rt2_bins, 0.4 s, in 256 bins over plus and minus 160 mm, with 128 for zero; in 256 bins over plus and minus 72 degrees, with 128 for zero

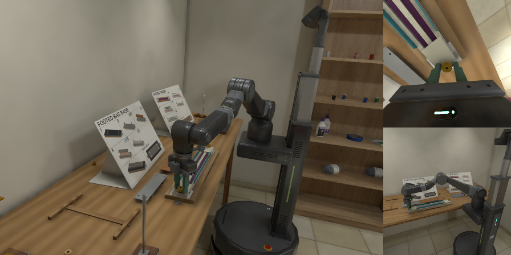R 316 707 50, 0 0 -100, -86 50 0, 33. Base. Camera 68 1531 571, 25 -92 -31, -96 -28 6

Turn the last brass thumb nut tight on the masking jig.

0 128 128 128 128 128 128 254 128 128 128
